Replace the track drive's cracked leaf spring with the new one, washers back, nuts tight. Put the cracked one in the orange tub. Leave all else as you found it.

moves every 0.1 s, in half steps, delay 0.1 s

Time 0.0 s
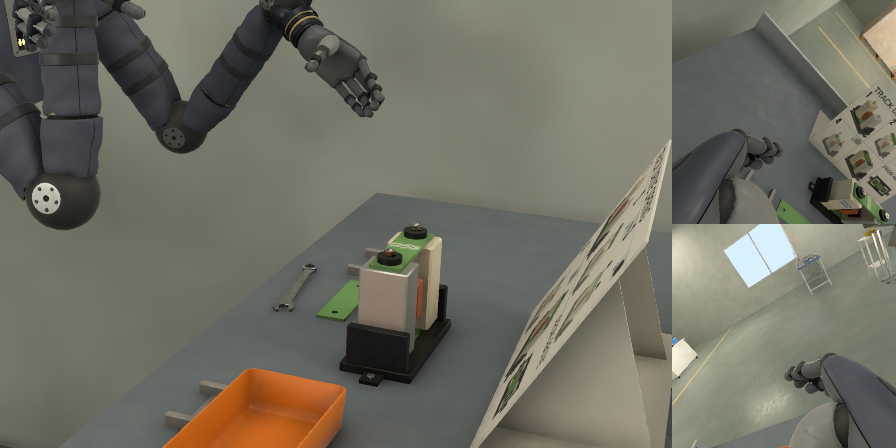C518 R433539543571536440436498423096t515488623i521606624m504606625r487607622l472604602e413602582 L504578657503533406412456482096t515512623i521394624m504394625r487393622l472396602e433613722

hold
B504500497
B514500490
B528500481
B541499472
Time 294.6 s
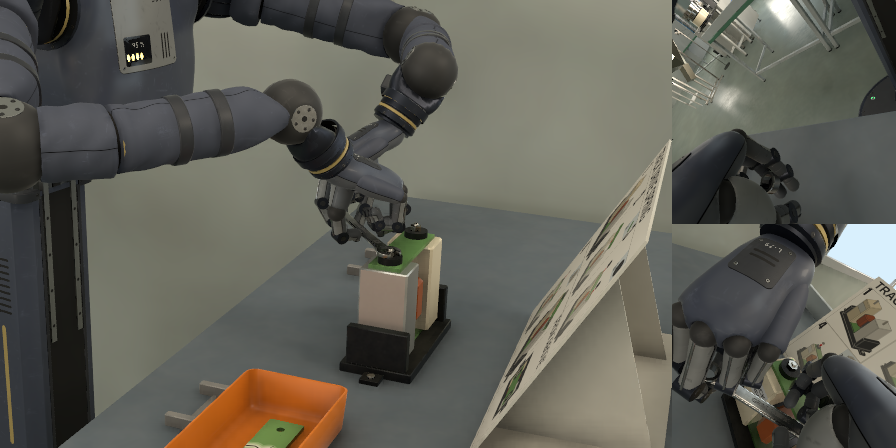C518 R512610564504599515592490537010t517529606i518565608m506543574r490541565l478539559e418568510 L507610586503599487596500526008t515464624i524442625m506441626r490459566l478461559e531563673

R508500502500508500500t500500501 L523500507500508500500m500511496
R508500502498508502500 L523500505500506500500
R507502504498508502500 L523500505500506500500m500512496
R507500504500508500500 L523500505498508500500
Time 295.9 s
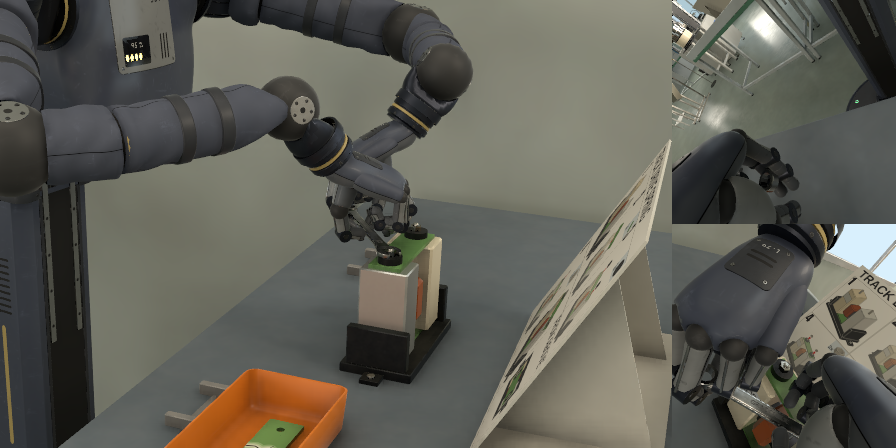C518 R514609565506599514596490526010t517529607i518565608m506543574r490541565l478539559e419568510 L510610586503599486599499515008t515464624i524441625m507440626r490459566l478461559e531561671

R507504504
Lm498517492
Li499504499
Rt500502499
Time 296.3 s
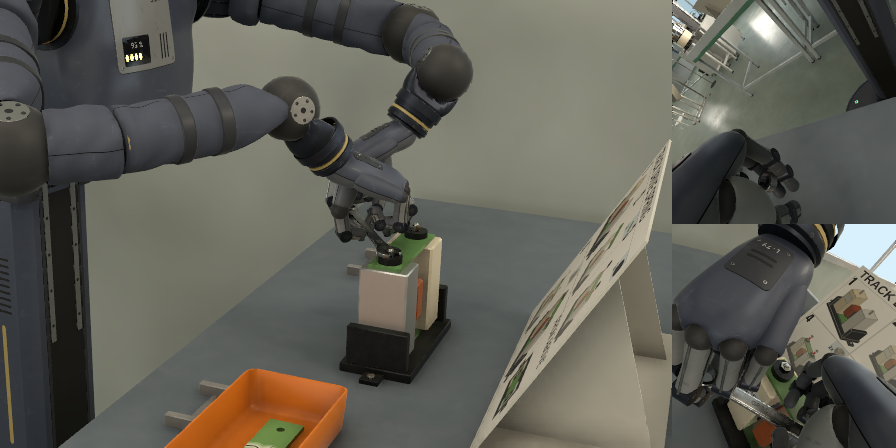C518 R514610565506599514596490526010t517529607i518565608m506543574r490541565l478539559e419569510 L510610587502599486599499514007t515464624i523444625m504440625r490459566l478461559e531561671

R506502501 L518500502m501517493
R504502501500496502500t501502499 L512498501500492502500i500501500m501518492
R502502500500492500500 L506498499500486502500
R502502500500490500500 L500498498500484502500
R500502500500490500500 L497498497498486502500i500501500
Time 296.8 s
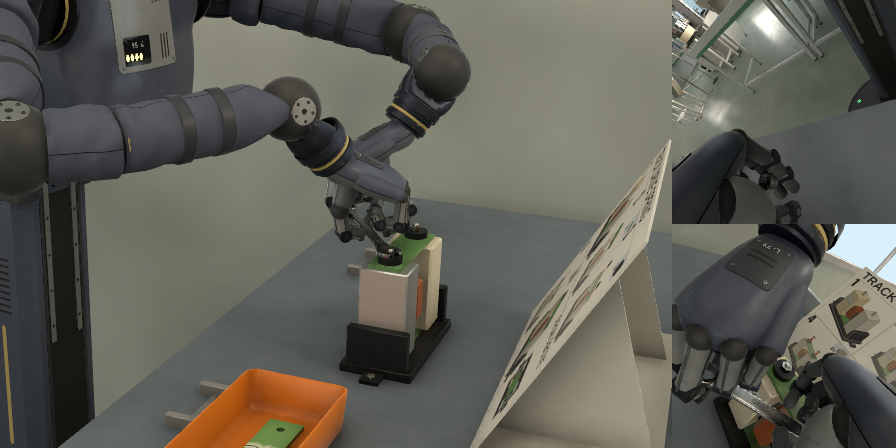C518 R514610565506599514595490529010t518529606i518565608m506543574r490541565l478539559e419568510 L509610586503599487598500518006t515464624i523444625m507443625r490459566l478461559e531562672

L495498497498486502500i500499500m498513494
L493498496500486502500m499510496
Rt500501500 L491498496500486502500i500498500m499507497
R500500500 L489496495500486502500m500503499
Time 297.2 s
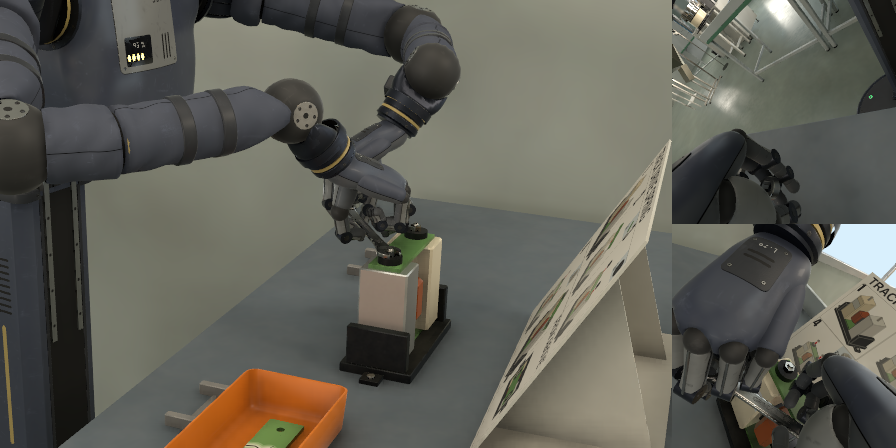C518 R513610565505599515594490533009t518529606i518565608m506543574r490541565l478539559e419568510 L507610586504599487596500527001t515464624i523444625m505451622r490459566l478461559e531562674

L493496496m499500500
Rt499501500 Lm500497501
Lm501496501
Lm501495502
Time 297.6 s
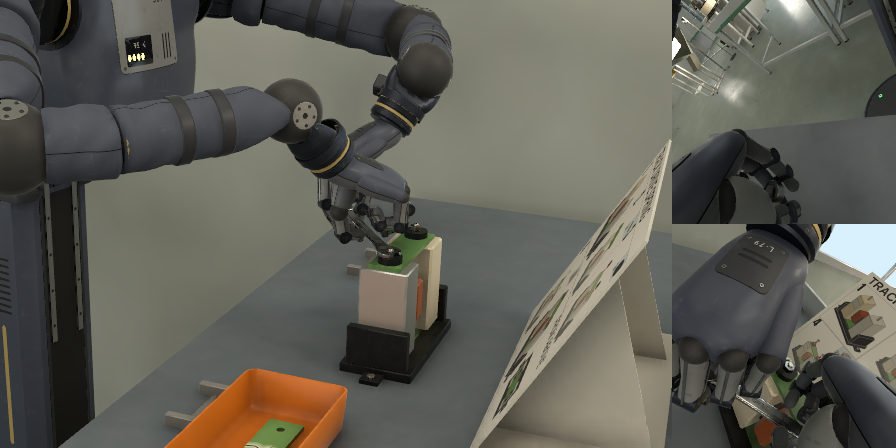C518 R513610565505599515594490533010t518529606i518565608m506543574r490541565l478539559e418568510 L506610585505599487594500533002t515464624i523443625m505451622r490459566l478461559e531562674

Lm501495502
Lm501495502
L498502500m500496501
L497502497500498500500m500497501
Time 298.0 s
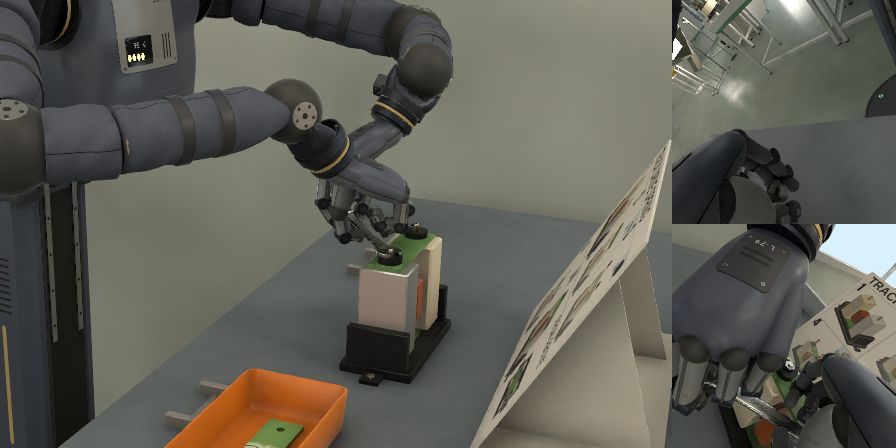C518 R513610565505599515594490533010t517529607i518565608m506543574r490541565l478539559e418568510 L506610585504599487594500533005t515464624i523443625m506445624r490459566l478461559e531562674

L497502497
Rt500502499 L498500498
hold
hold
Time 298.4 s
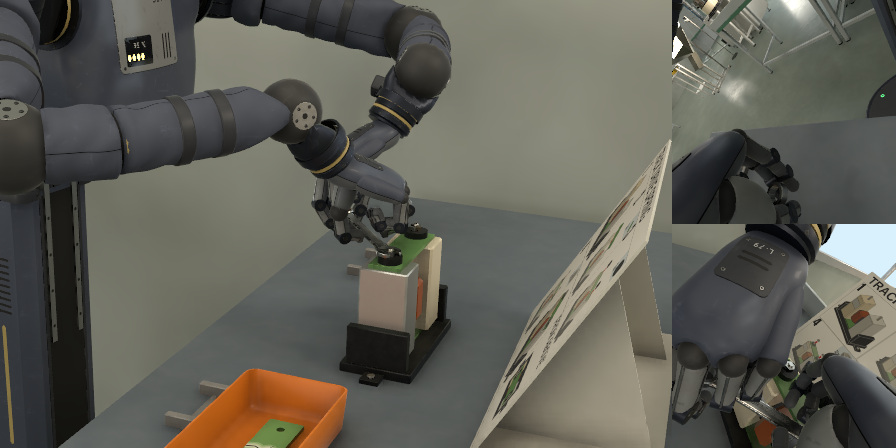C518 R513610565505599515594490533010t517529607i518565608m506543574r490541565l478539559e418568510 L505610585504599487594500534006t515464624i523443625m506442625r490459566l478461559e531562674

Rt500501499i501496500
Rt500501500i501495500
R502500500i500495500
Ri500495500
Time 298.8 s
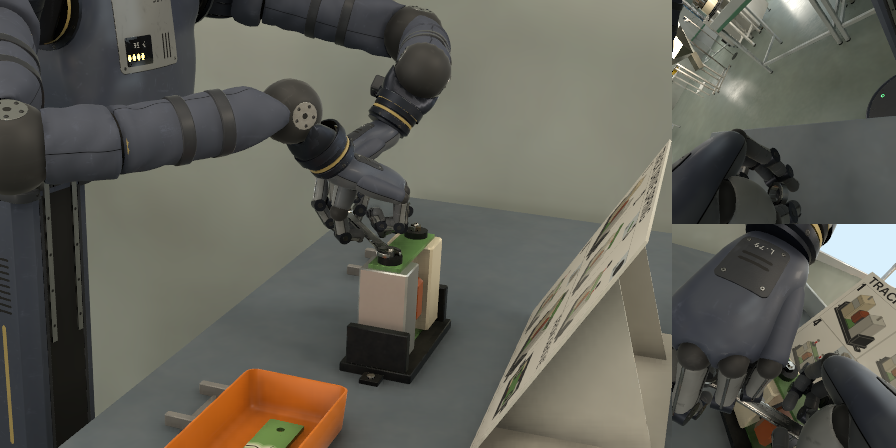C518 R513610565505599515594490533008t517529607i518561608m506544574r490541565l478539559e418568510 L505610584504599487594500534006t515464624i523443625m506442625r490459566l478461559e531562674

Rt500501499i500495500
Ri501495500
Ri501495500
Rt500502499i500499499
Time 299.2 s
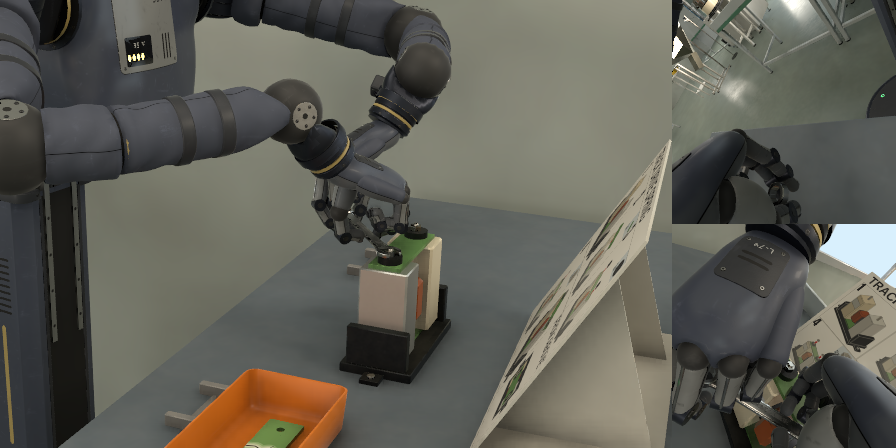C518 R513610565505599515594490533005t518529607i519555608m506544574r490541565l478539559e418568510 L505610584504599487594500534007t515464624i523443625m506442625r490459566l478461559e531562674

Rt500504498i500498498m500500499r500500499l501500499
Rt500505498m500500497r500500497l501500497
hold
Ri501497498m500500497r500500497l501500497
Rm500500497r500500497
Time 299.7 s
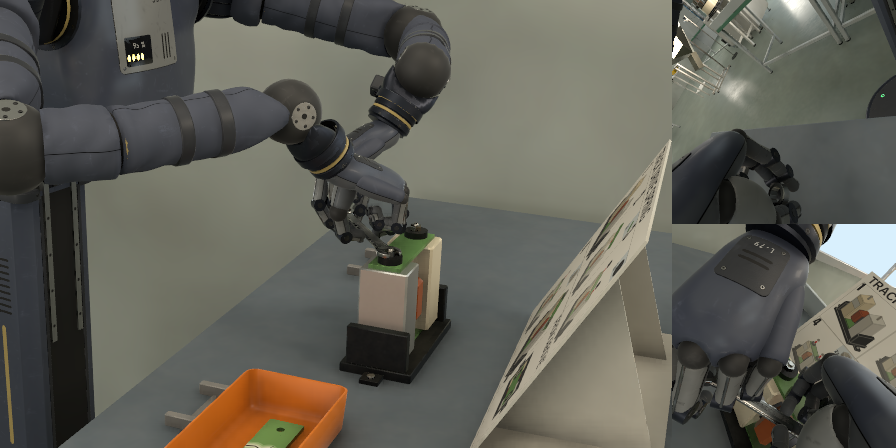C518 R513610565505599515594490533003t518531607i519555608m507544571r490541562l479539556e418568510 L505610584504599487594500534007t515464624i523443625m506442625r490459566l478461559e531562674

Rm500500497l500500498
Rm500500497r499500497l500501498
hold
R505498505500502502500m500500497r500501498l500501499 L503500505500502500500
R507498508 L503500507500504500500
R504498511 L499500506
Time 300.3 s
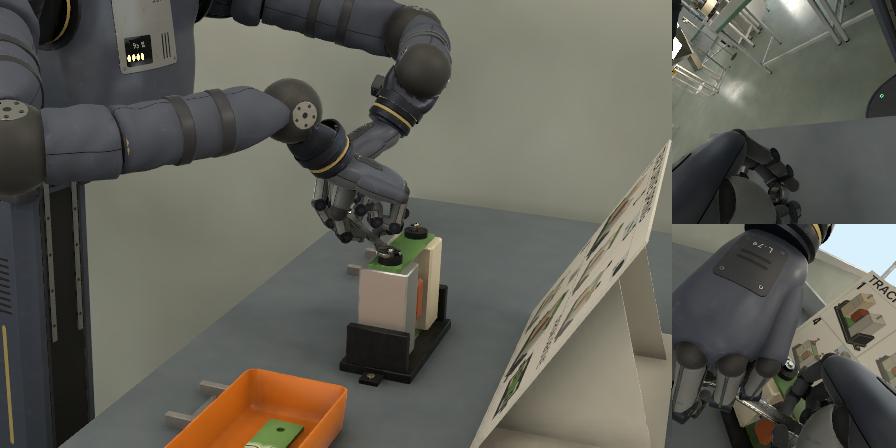C518 R513610565505599514594491532003t518531607i519555608m507544566r490541558l479540553e419568510 L505610585504599487594500533007t515464624i523443625m506442625r490459566l478461559e531562674

R499498512500498500500m500501499r499501499l500501499 L492500507500498500500
R497498516 L492500510
R496498518500498500500 L493498513
R497498516 L496498509
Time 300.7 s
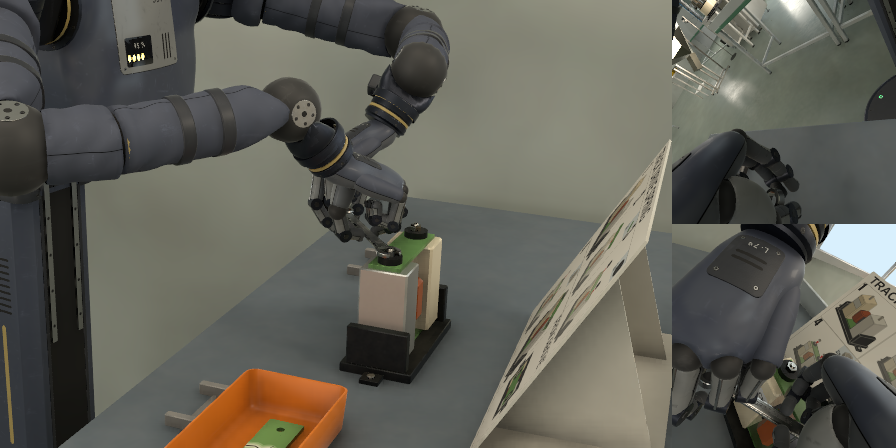C518 R512610566505599515594491533003t517531607i519555608m507545564r490542557l478541552e419568510 L504610586505599487594500534008t515465624i523443625m506442625r490459566l478461559e531562675

hold
L500500502
hold
hold
R504500501 L505500497
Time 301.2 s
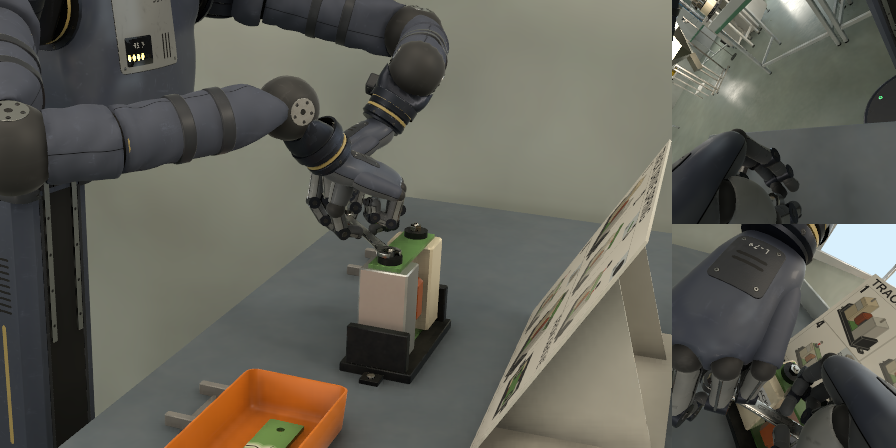C518 R512610567505599515594490533003t517532607i519555608m507545564r489542557l478541552e419568510 L503610587505599487594500534007t515465624i523443625m506442625r490459566l478461559e531562676

R507500495 L508500492
R510500492e504492499 L509500488
R513502489 L509500488t498499500
R514502491500506500500 L512500492500504500500
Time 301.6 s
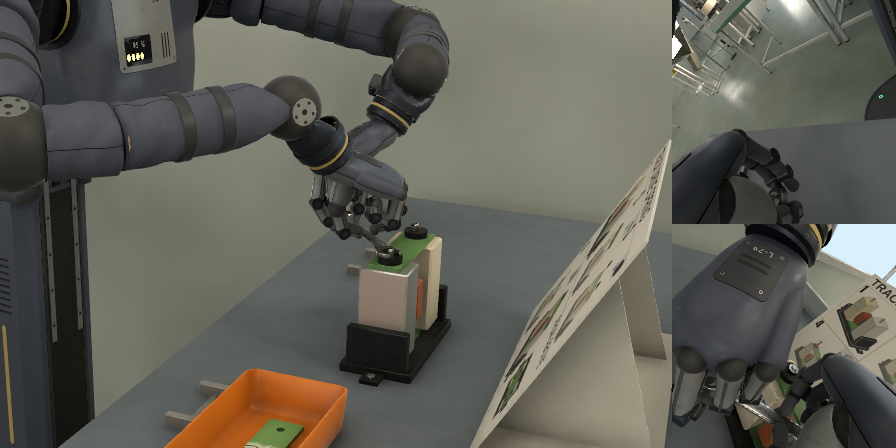C518 R513609566505599515594491533003t520531607i519554607m507545564r489542557l478541552e419568510 L504610585505599487594500534008t517465625i523443625m506442625r490459566l478461559e531563675

R513502497500510500500 L515500499500508500500t498498499
R512502501500510500500i500499500 L513500505500510500500
R510502502500506500500 L509502506t499498499
R507502506 L503502507t500499500
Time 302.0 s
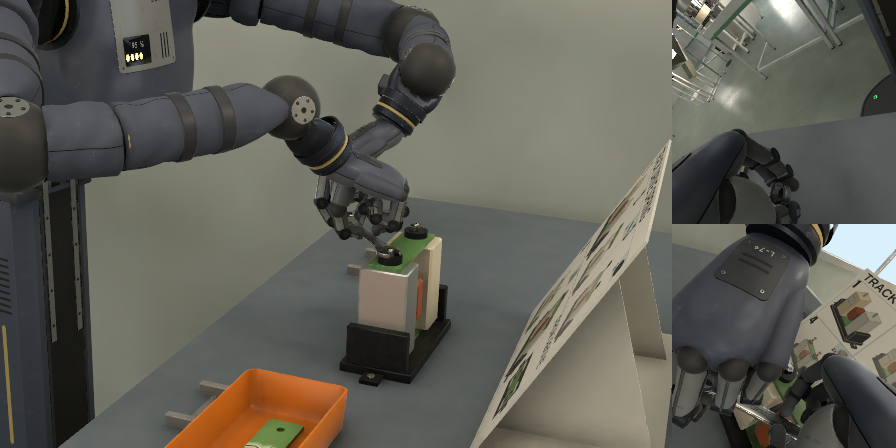C518 R513609565506599514596490528004t521530608i519554607m507545564r489542557l478541552e419568510 L506610585504599487596500528007t514464624i523442625m506441625r490459566l478461559e531562673

R505502507500498500500t497504496 L498502508500498500500t501500500
R502502511 L496500509
R501502513 L495500511m500502499e503492515
R501502513 L496500507m500501500
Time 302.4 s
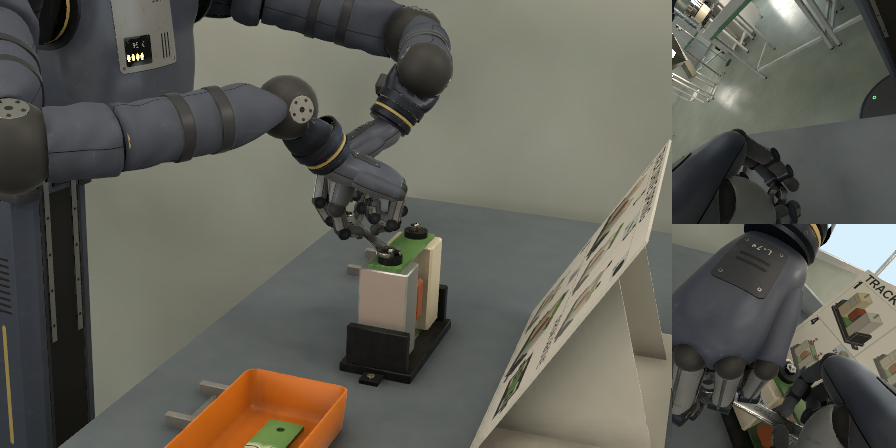C518 R513609566506599514595490529003t517531607i519554608m507545564r489542557l478541552e419568510 L505610587504599487596500529007t515464624i523442625m506442625r490459566l478461559e531563675

Ri500498499
Rt501503498
hold
hold
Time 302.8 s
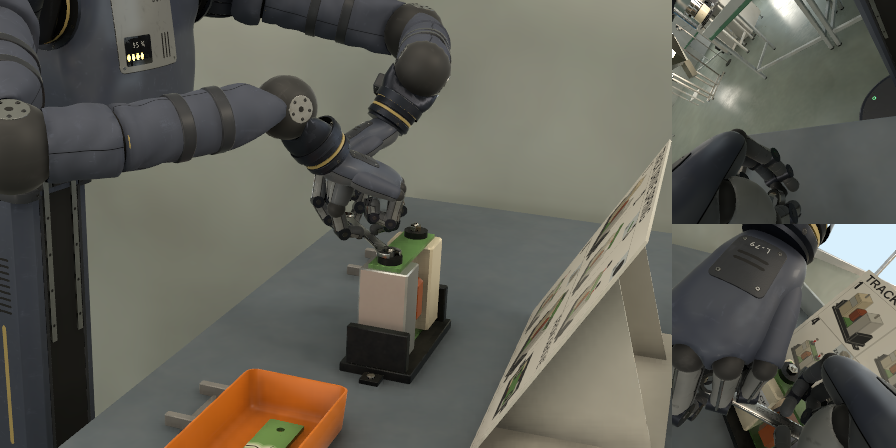C518 R512610567506599514595490529003t516531607i519555608m507545564r489542557l478541552e419568510 L505610587504599487596500529007t515464624i523442625m507442626r490459566l478461559e532562676

hold
R503500507 L503500505
Lt499500501
hold
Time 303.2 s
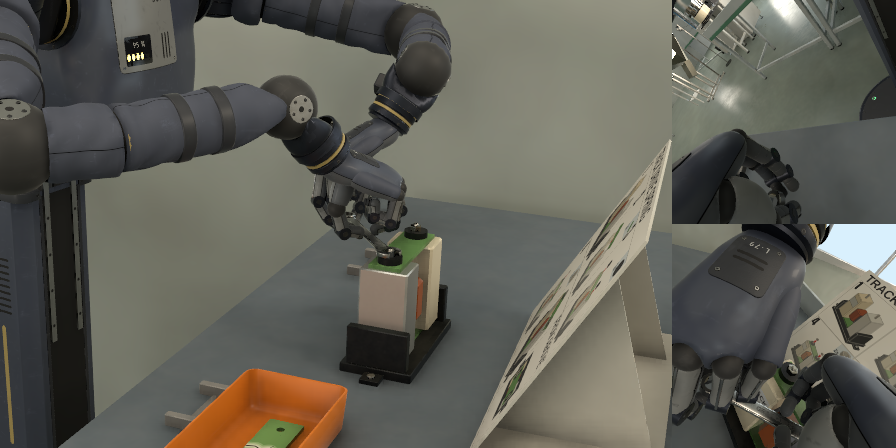C518 R513609567506599514595490529003t516531607i519555608m507545564r489542557l478541552e419568510 L505610588504599487596500529007t515464624i523442625m507442626r490459566l478461559e532562676

hold
Lt500500499
hold
hold
R506500501 L505500497
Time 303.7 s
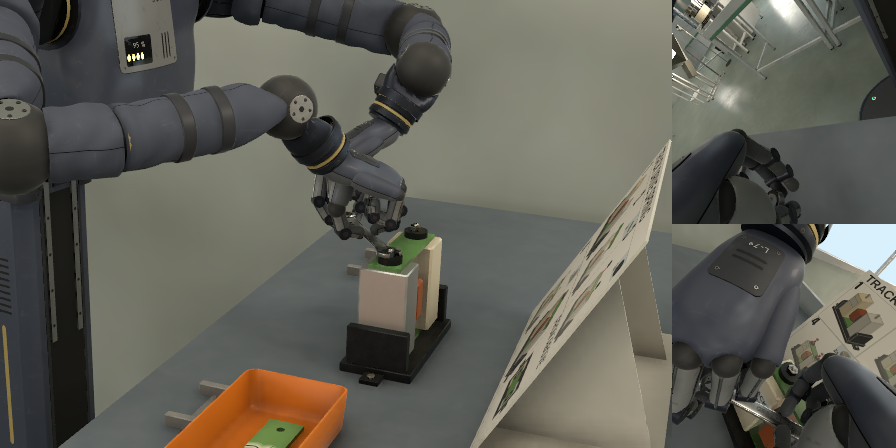C518 R513609567506599514595490529003t516531607i519555608m507545564r489542557l478541552e419568510 L505610588504599487596500529007t515464624i523442625m507442626r490459566l478461559e532562676

R509500498 L508500492
R512502492 L508500490
R512502490500498500500 L507500487500498500500
R508502492500490500500 L495500487500490500500m499501499
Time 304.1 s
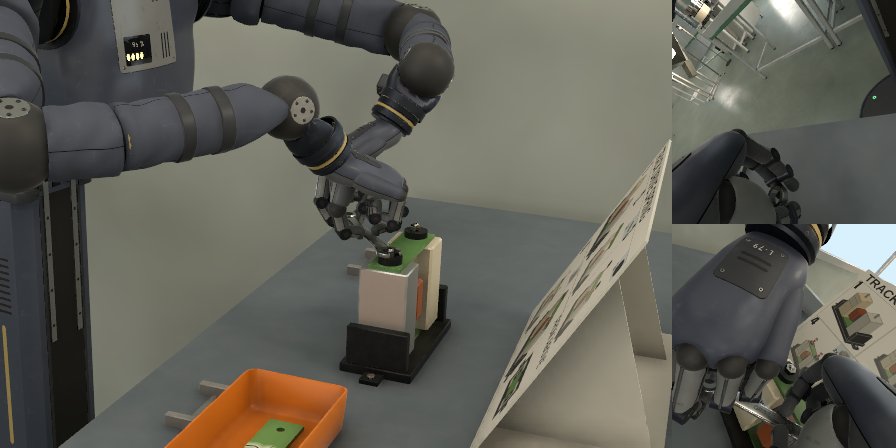C518 R513610566506599514595490529003t519531607i519554608m507545564r489542557l478541552e419568510 L506610586504599487596500529008t515465624i523442625m507442626r490459566l478461559e531562675

R502500492500484500500 L484500488500482502500t500499501
Rt498504497 L488502497
R502502498 L497502503500498500500t500495499
R502500502 L495500505t501494498m501500500
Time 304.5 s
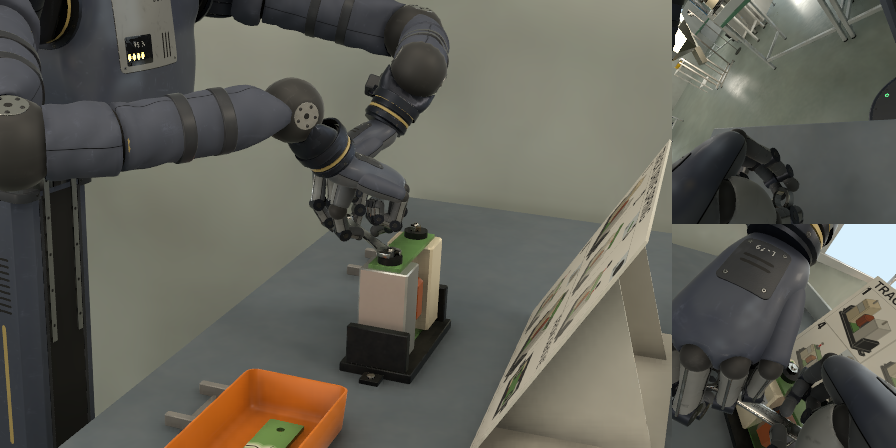C518 R513610565505599515593490536003t520531607i519554608m507545564r489542557l478541552e419567510 L504610585505599487593500537011t514469626i523442625m506443625r490459566l478461559e531562675

R497500503500498500500 L489500504500498500500t501493498
R496500509 L488500508t502493498
R495500513 L489500512t502492498
L493498511
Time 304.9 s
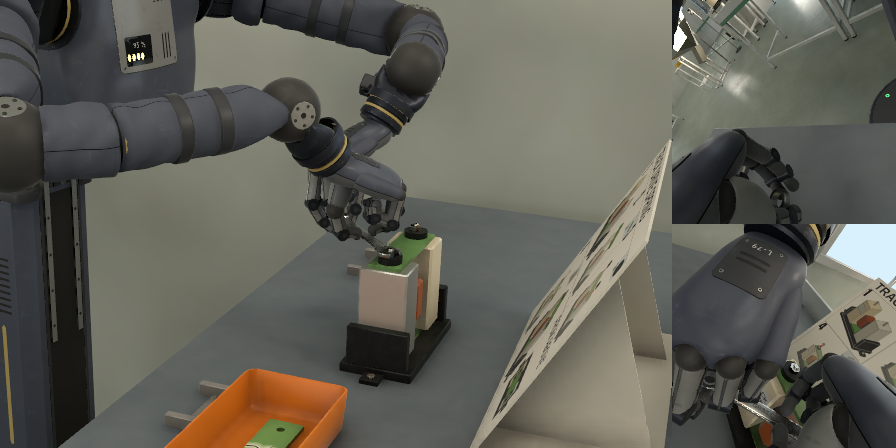C518 R512609566505599515592490537003t519531607i519555608m507545564r489542557l478541552e418567510 L502610586505599487592500538010t514467625i523442625m507442625r490459566l478461559e532562676

R500502508 Lt502492498
hold
Lt502492498
R501500504
R497494512 L492492508t502491498
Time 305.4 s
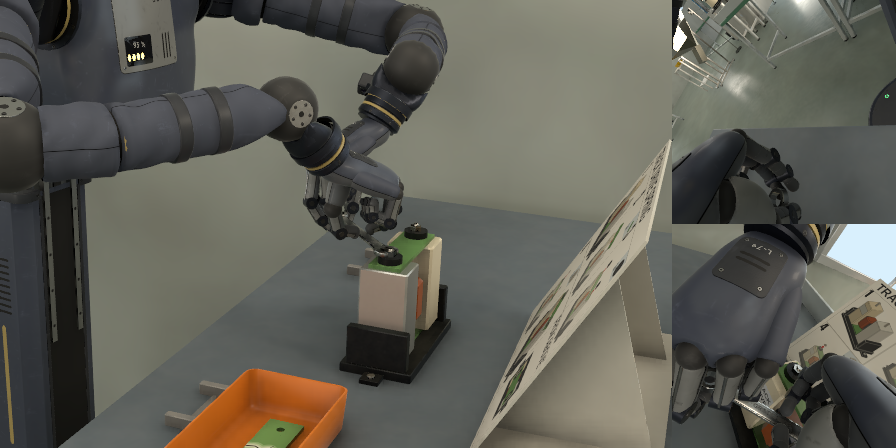C518 R511609567505599515592490537003t518532607i519555608m507545564r489542557l478541552e418567510 L502610586505599487592500538008t514466625i523442625m507442625r490459566l478461559e532562677

R492490517500498502500 L485486513500498500500
R486490509500484500500 L471490500500486500500
R482496500500472500500 L458496485498472500500
R479500491500466500500 L453498473500466500500t499496499e501490486
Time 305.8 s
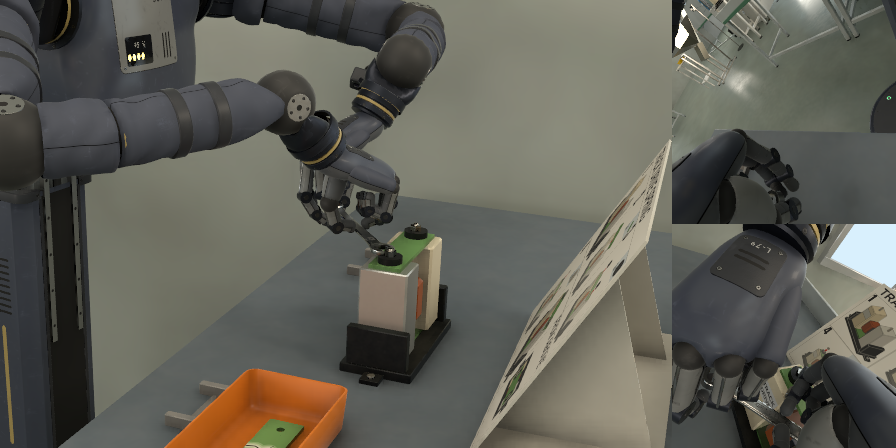C518 R509608568504599515590491542003t518532607i519555608m507545564r489542557l478541552e417567509 L499608587506599488591500542004t517461624i523442625m507442625r490459566l478461559e532561678

R478500487500464502500 L454498467500464500500t499498499e501484476
R481502485500462502500 L459500464500464500500t498499499
R483502486502462500500 L463500463498464500500t497500500
R483502484502464500500 L464498461498464500500
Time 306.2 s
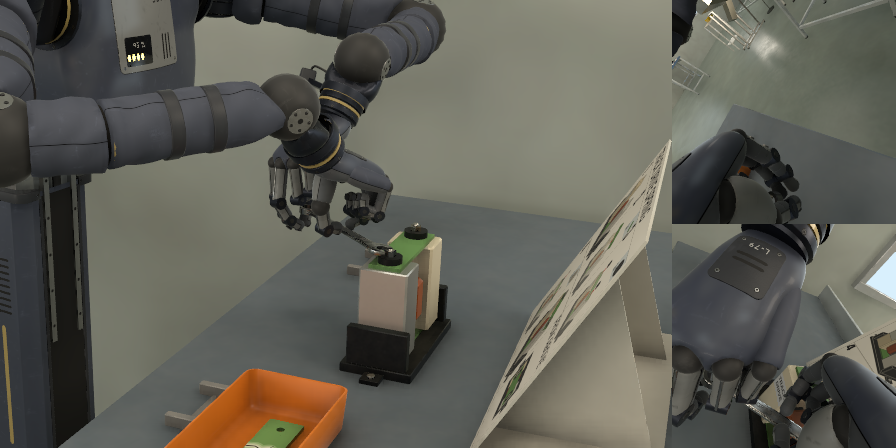C518 R504608565500599515577491563003t518532607i519556608m507545564r489542557l478541552e416566508 L489608581509599490576500565003t518460623i523442625m507442625r490459566l478461559e532559674

R484502482500464502500e508496502 L466498458500464500500t496500500
R484500480500464502500 L469500454500464500500
R486500480502464500500 L473500455500464500500
R488502479502462500500 L477500454500464500500t496500499
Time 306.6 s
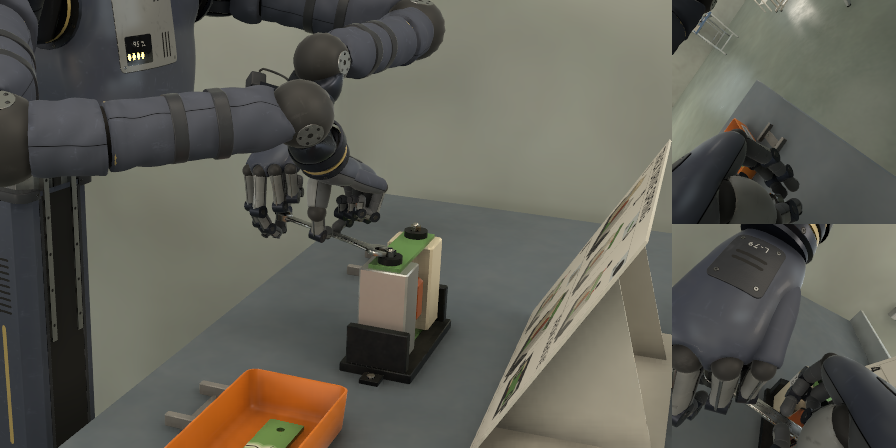C518 R501608561496599514557491581003t518532606i519556608m507545564r489542557l478541552e417566509 L482608572512599492557500582005t517463624i523442625m507442625r490459566l478461559e530558664

R491502477500462500500 L480500451500464500500t496500500
R493502476500464502500 L485500448498464500500t495500500
R493502476500464502500 L487500448498464500500
R497502475500464500500 L493500447500464500500e474500443
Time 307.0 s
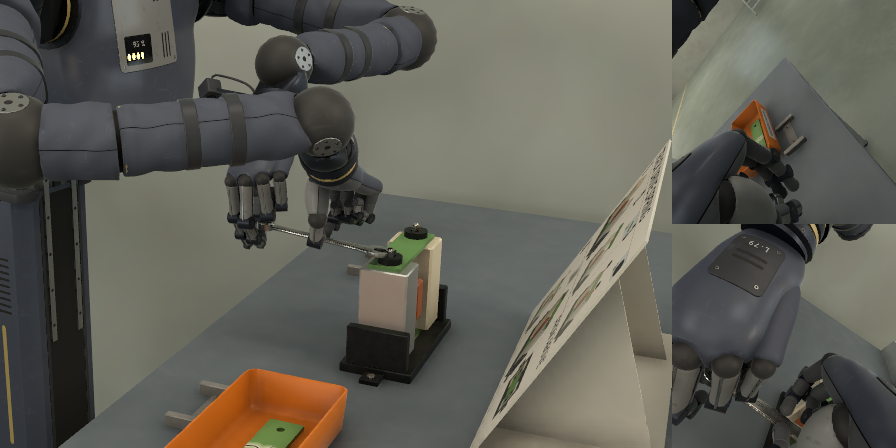C518 R498608556492599513534490594003t518532606i519556608m507545564r489542557l478541552e421567510 L477608562513599495533500595007t516464624i523442625m507442625r490459566l478461559e526560652

R499502477500466502500 L497502450500468500500
R501502486498478502500 L503502470500480500500
R503506497 L506504493
R503508503 L507506504t496500499
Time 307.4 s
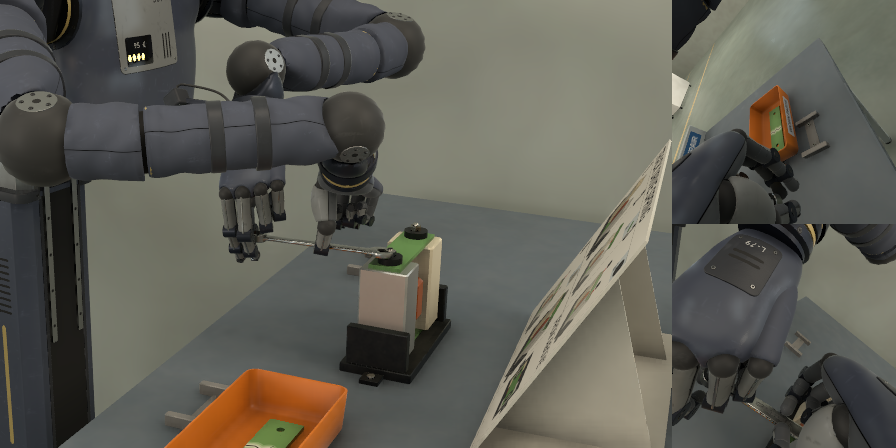C518 R498608551489599511512490599003t518533606i519556608m507545564r489542557l478541552e427566512 L476608552514599498511500599006t515463624i523442625m507442625r490459566l478461559e521561642

R503510503 L507508504
R502510502 L505506503t497500499
R500510502 Lt497500500
R500508500 L504500501
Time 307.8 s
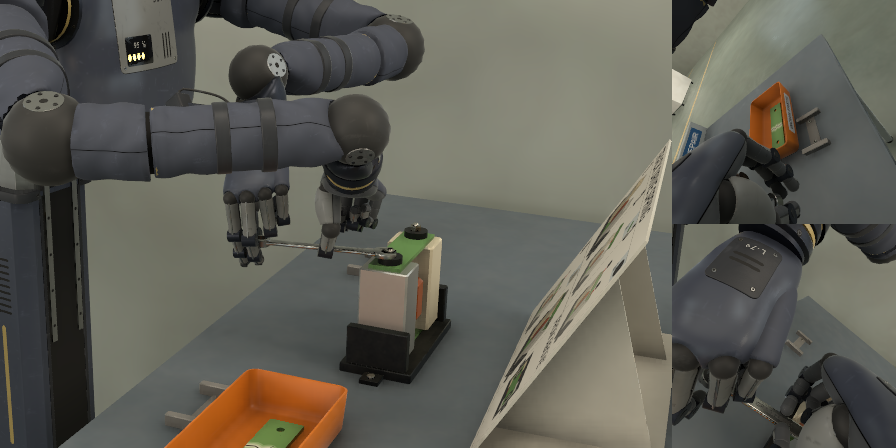C518 R499609552489599511511491599003t518533606i519556608m507545564r489542557l478541552e428567513 L477610553514599498510500599007t514464624i523442625m507442625r490459566l478461559e521562643

R500506498 L505498497
R502504500 L506498501t498499500
R501504504 L505498505
R502504502t500501498e500492498 L505498503
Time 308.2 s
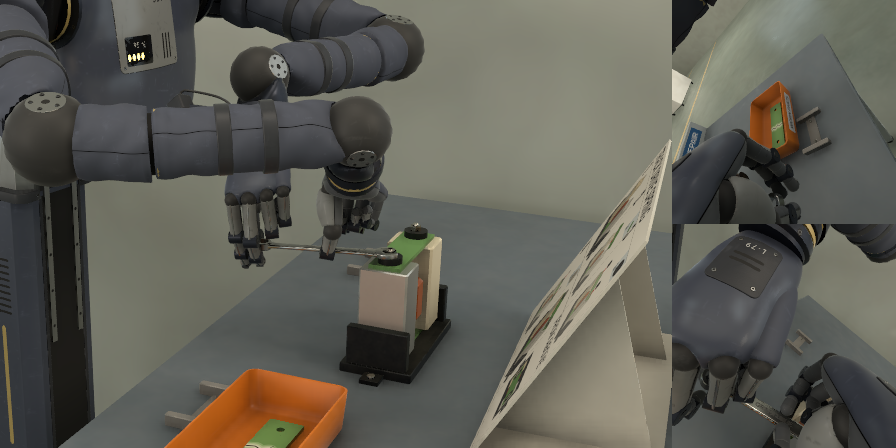C518 R500609552489599511511491599003t518533606i519556608m507545564r489542557l478541552e428567513 L477610552514599498510500599008t514465625i523442625m507442625r490459566l478461559e521562643

R502504498e502492498 L506498499t498498499
R502504498e502500500
R504504501 L506498501
Lt498498499
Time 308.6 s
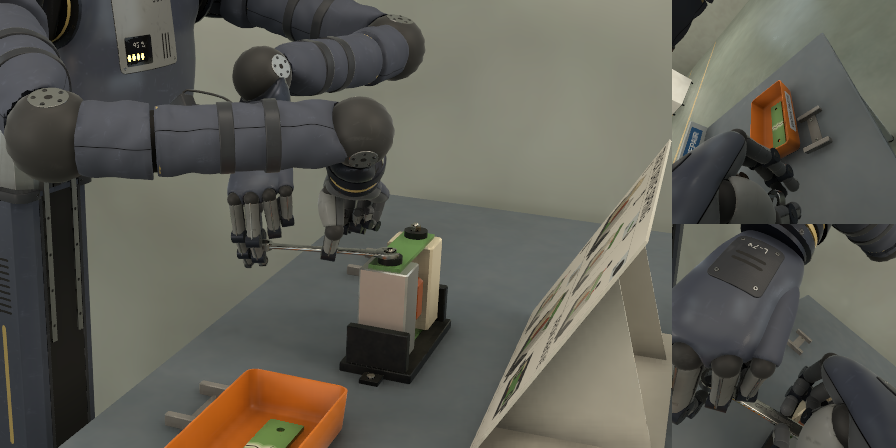C518 R500609551489599510511491599003t518532606i519556608m507545564r489542557l478541552e429566513 L478610553514599498510500599008t514465625i523442625m507442625r490459566l478461559e521562643

Lt499497499
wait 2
R502502502 L498500500
R500502502 Lt500496499
hold
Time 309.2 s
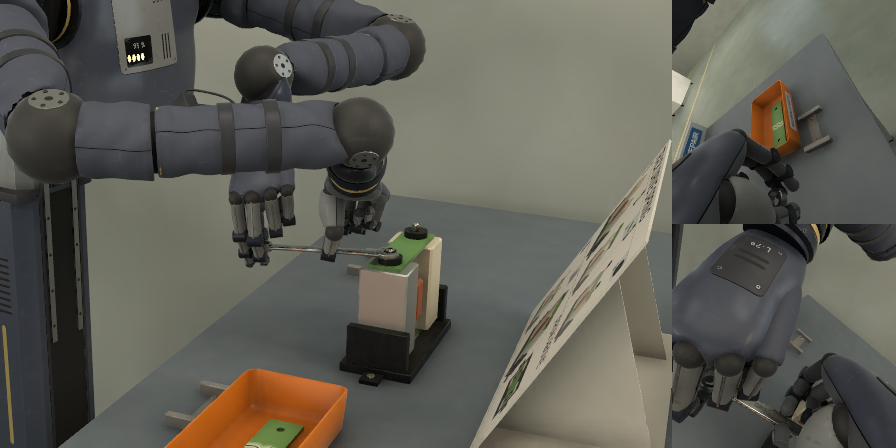C518 R500609551489599510511491599003t518532606i519556608m507545564r489542557l478541552e429566513 L478610553514599498511500599008t514465624i523442625m507442625r490459566l478461559e522562643

Lt501496499
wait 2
R495498503 L494496501
R489494502 L488494499
R485492501 L486492499t501497500
R484492500 L486490499t501497500
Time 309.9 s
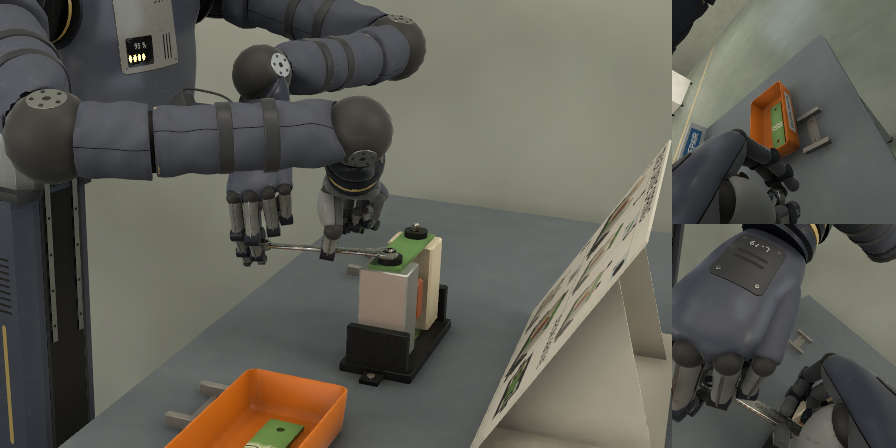C518 R499609551489599510511491599003t518532606i519556608m507545564r489542557l478541552e428566513 L477609553514599498511500599006t514464624i523442625m507442625r490459566l478461559e521562643

R483490504 L485488503t501498500
R485488511 L486488509
R504490530 L502492527
R523496546 L523498544t499500500
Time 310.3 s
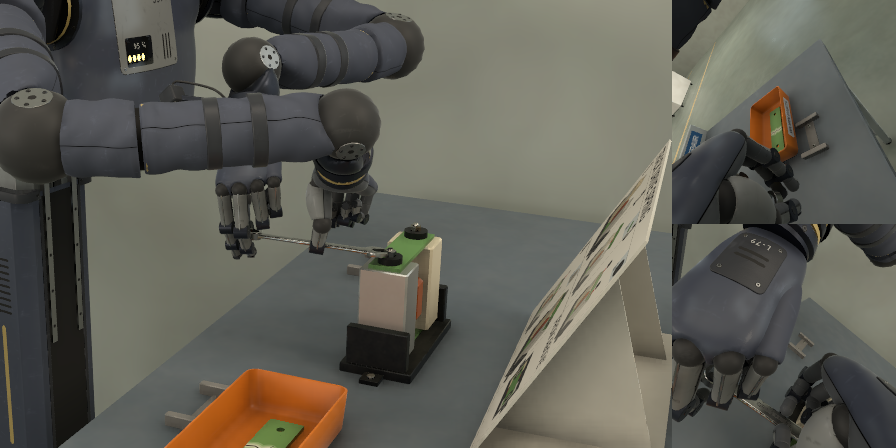C518 R496607552489599510511491599003t517532606i519556608m507545564r489542557l478541552e425565511 L474607553514599498511500599005t516462624i523442625m507442625r490459566l478461559e521561642

R533498556 L533500552
R536500557t497503498 L536500549
R538506543t497503498i500498498 L538502531t496493498e520490541
R533510516t500503500i501497499 L533510516t499499499e512494529
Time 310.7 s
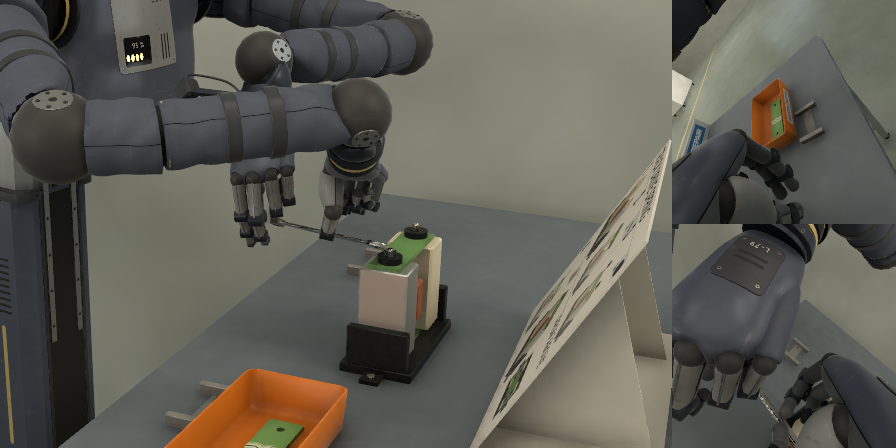C518 R501606562489599510511491599001t518533605i519553607m507545564r489542557l478541552e432566515 L479607563514599498511501599007t516464625i523442625m507442625r490459566l478461559e526561652

R518508500 L520508502t500501500
Rt500504502i500499502m500499510r501498509l501498508
R498500500t499504502
Rt499504501
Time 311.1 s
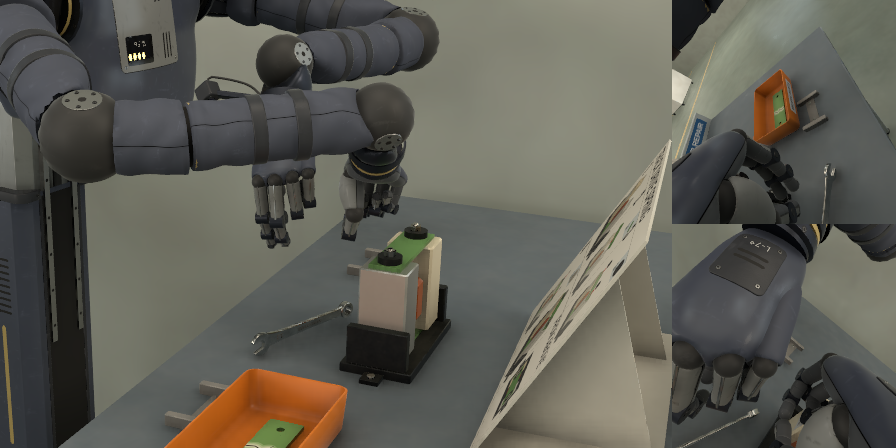C518 R506608564489599510511491599000t518536606i520550607m507544567r490541560l479540554e436567517 L484608565514599498511500599006t515463624i523442625m507442625r490459566l478461559e527561656

Rt500505500l500500501
Rt501501499i500499499
Rt501503498i501497498m500500499r500500499l500500499 Lt500502500i500498500m500498500
R498486498498504500500t500500498i500499498 L499498522494498501500t500511500i500490500m500490500
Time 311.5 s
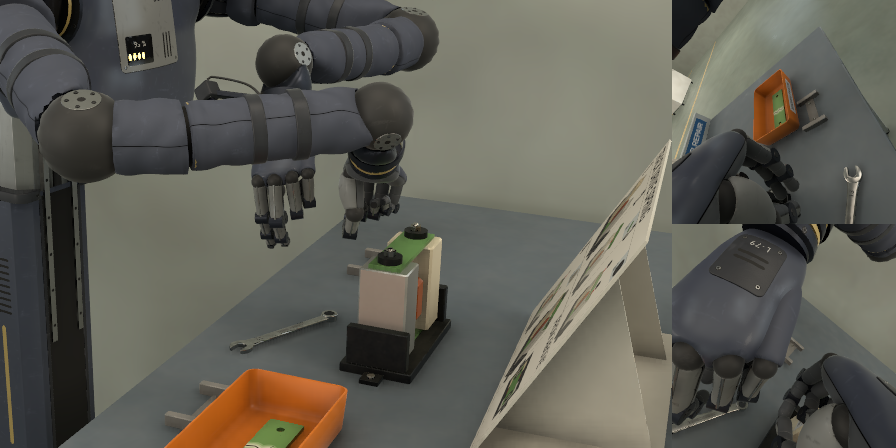C518 R506608564489599510511491599000t517540607i519552608m507544574r490540566l479539560e436567517 L484608565514599498511500599006t515464624i523442625m507442625r490459566l478461559e527561656

R499466496497510497500t500494500i499508500m499500500 L500494553486496499500t500513500i500488500m500488500
R500466492495520495500t500488501i498515500r499500500 L511490580480492500500
R498480489493530492500t500488501i498515501m500500501l500500501 L526488594478490499500
R497492485492536490500r500500501 L546486590480490500500
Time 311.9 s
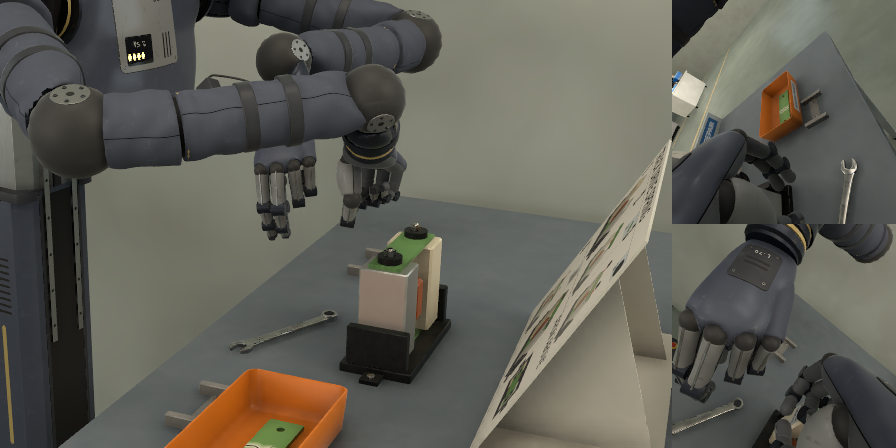C518 R506603563492599509519493598003t517534607i519559608m506544574r490540565l479539559e433565515 L485607575514598490508509599030t515476624i523431625m507431625r490459566l478461559e530564668

R498494483494536490500 L563482577482490500500e502490638
R498494481494536490500 L578480562486488499500
R500494482494536490500 L588478548490488498500
R500496484495536493500 L593476535494488499500
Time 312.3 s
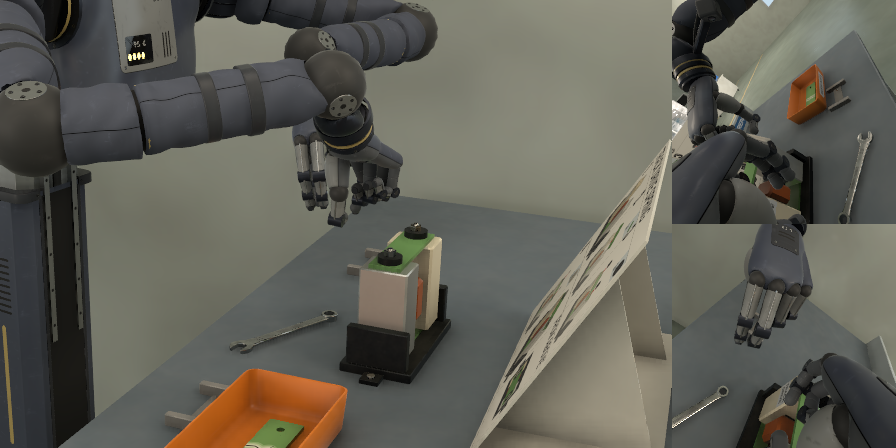C518 R506601559500600505544496590014t517526607i517568608m506544574r490540566l479539560e423563510 L498603591516596477500524597032t515477624i523430625m507430625r490459566l478461559e530563696

R500496484497538493500e462488485 L597474526497488497500
R500494482499538494500e462484485 L598474522498488498500
R500494480499536494500e468488489 L595476517498488498500
R502494480499536494500 L581478514499490496500
